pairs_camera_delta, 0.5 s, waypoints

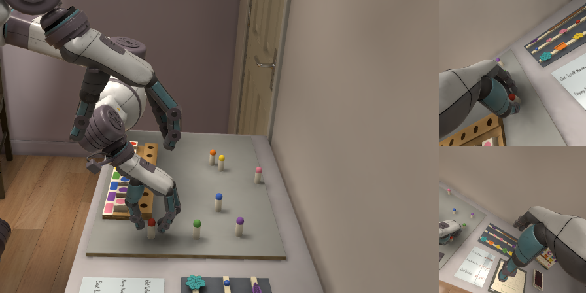R -151 -22 775, -8 89 44, 99 4 10, 119, tips 21 -14 152, 30 130 154, 6 130 155. L -157 175 1134, -8 89 44, -99 -4 -10, 28, tips 22 -33 153, 34 -82 155, 9 -81 155. Base. Camera 722, 8 -89 -44

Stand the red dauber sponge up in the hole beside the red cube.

R: position x=+0 y=-1 z=+0 rotation rx=+0.0 ry=+0.0 rz=+0.2 thumb thumb_x=+0 thumb_y=+0 thumb_z=+0 | L: position x=+0 y=+4 z=+2 rotation rx=+0.0 ry=+0.0 rz=-0.1 grip=-14 thumb thumb_x=+1 thumb_y=-12 thumb_z=-3 index index_x=-1 index_y=+6 index_z=-1 middle middle_x=+0 middle_y=+6 middle_z=-2 | base forward=+0 left=+0 turn_left=-0.1
